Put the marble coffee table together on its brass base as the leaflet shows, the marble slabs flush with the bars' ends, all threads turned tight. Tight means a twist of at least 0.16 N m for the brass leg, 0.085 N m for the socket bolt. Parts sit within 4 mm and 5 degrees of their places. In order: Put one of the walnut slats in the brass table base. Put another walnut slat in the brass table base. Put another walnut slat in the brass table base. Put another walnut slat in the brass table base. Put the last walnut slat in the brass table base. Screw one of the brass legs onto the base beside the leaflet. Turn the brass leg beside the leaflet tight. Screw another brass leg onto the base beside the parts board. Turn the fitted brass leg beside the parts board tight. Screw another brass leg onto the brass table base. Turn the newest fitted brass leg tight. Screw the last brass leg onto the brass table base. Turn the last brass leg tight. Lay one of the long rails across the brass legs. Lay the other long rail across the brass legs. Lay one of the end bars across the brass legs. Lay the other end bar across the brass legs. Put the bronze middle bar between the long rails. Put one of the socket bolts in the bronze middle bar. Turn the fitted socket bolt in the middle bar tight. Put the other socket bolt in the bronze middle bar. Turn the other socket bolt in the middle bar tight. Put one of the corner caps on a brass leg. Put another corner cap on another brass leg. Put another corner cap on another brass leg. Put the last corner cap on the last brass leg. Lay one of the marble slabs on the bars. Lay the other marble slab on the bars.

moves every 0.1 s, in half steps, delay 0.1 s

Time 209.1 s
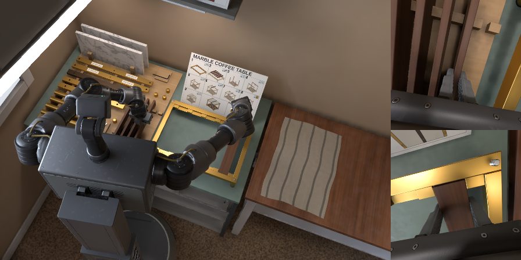C561 R579953495499600500594501465049e564843448 L455955511506599516594500465011e403850486

R498486499 L503434499499500497500
R498462499 L510410495498500493500e472436529
R484438505501500504504 L524412491494500486500
R459424512505500512500 L543430482491500474500
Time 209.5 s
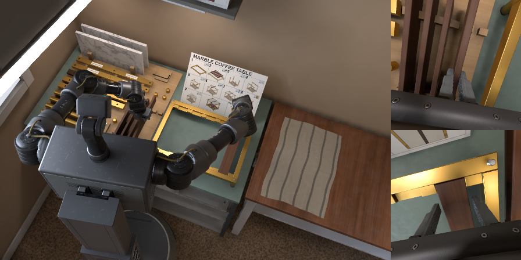C561 R579948495499600501594501465066e566840447 L457941510509598516594497465011e400842490

R430432518508500521500 L556454475487500467500
R406446527510500528500 L562462475486500464500
R390462531511500533500 L565468474486502464500
R385466533512500535500 L567472473487500462500
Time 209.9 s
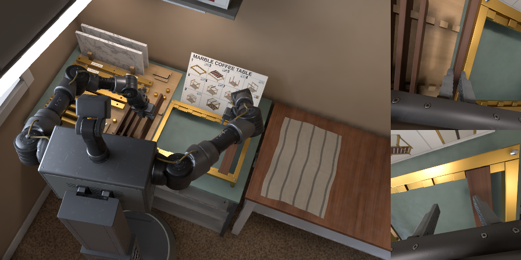C561 R561935500481598507592520466066e572831443 L470931505533594506590470467011e391839493

R388466530512500535500 L568474471487500462500
R386464532512500535500 L568476471487500462500
R388464530512500535500 L566478468486500464500
R386464532512500535500 L567480466487500462500
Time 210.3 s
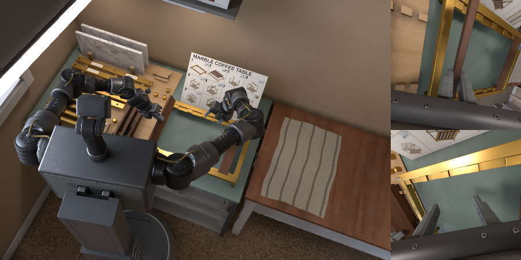C561 R538928507459590515584544468066e573833442 L483926499556583497579446471011e387846492

R388464530512500535500e496516501 L561482471487500467500
R387464532512500535500 L549486476490500472500
R401466528511500531500 L532490485493500481500
R420472523511500526500 L514496494
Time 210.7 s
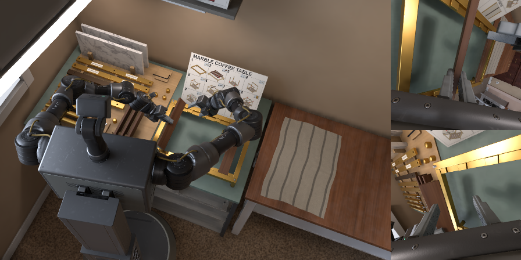C561 R519921512441578521573562472066e572835442 L493923494570571492567430475011e387852490

R447482515507500517500
R475492507
R493498502501500503500
hold
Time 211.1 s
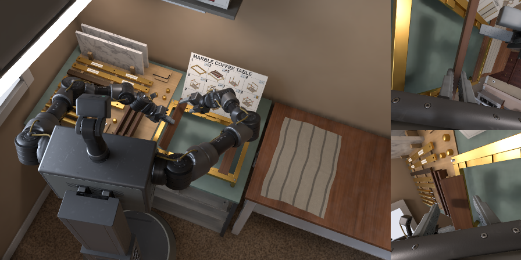C561 R510918515434571524567570475066e571839443 L494923494571569492566429476011e387854489

R501500498
R498500499
R489510503
R479522506
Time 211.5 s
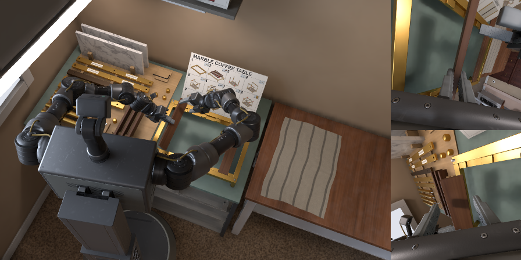C561 R509918515434571525566570475066e571839443 L494923494571570492566429476011e387853489

R470534510
R467538511
R470532510
R479522506
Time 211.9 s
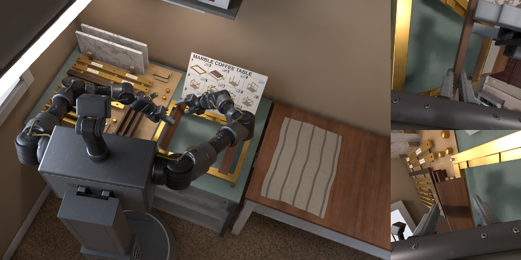C561 R503926517434571524566571475066e565844447 L494923494571570492566429476011e387853489

R489510503
hold
hold
R500500500500500500460
R500500500500500500460
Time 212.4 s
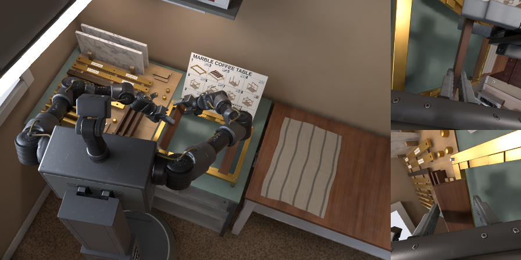C561 R501927518434571525566570475066e564845447 L494923494571570492566429476011e387853489

R500500500500500500460
R500500500500500500460
R500500500500500500460
R500500500500500500490
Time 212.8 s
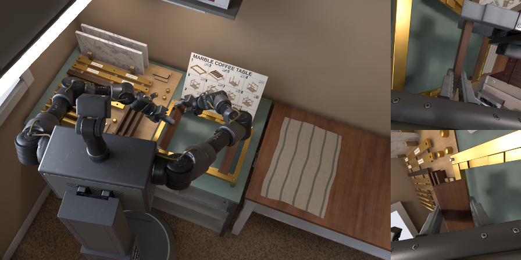C561 R501927518434571524566570475049e564846447 L494923494571570491566429476011e387853489

R500500500500500500490
R500498500500500500490
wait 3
R500500500
hold
hold
L499498497500500500519
hold
hold
L500498500
hold
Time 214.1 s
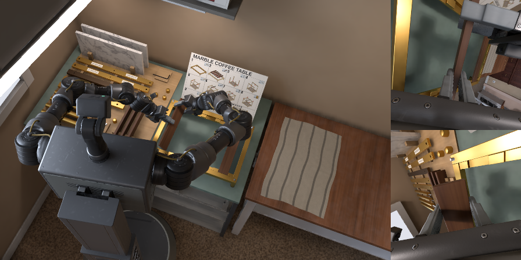C561 R501927518434571524566571475049e564846447 L494923494571570491566429476015e387853489

hold
hold
hold
R509506497 L489492501
R527518494499500497500 L472476502
